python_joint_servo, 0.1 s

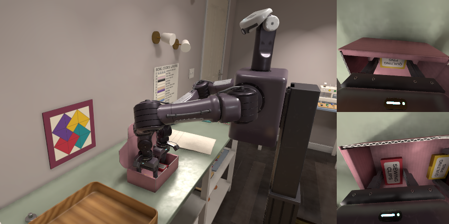R joints 78 5 -109 71 -65 -11 157, 511 15 843, 8 0 -100, -1 100 0, 59. L joints 83 34 -115 88 -54 -1 53, 506 148 843, 0 -13 -99, 100 0 0, 81. Torso joints 810. Base. Camera -10 960 1517, 43 -84 -32, -88 -46 4
right.servo_j([1.366, 0.085, -1.896, 1.246, -1.139, -0.185, 2.737])
right.gripper.move(0.059)
left.servo_j([1.456, 0.597, -2.010, 1.531, -0.949, -0.018, 0.929])
left.gripper.move(0.081)
torso.move(0.810)
base.move(0.000, 0.000, 0.000)

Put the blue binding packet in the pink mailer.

right.servo_j([1.404, 0.108, -1.861, 1.302, -1.190, -0.180, 2.763])
left.servo_j([1.497, 0.623, -1.987, 1.582, -0.997, -0.010, 0.951])
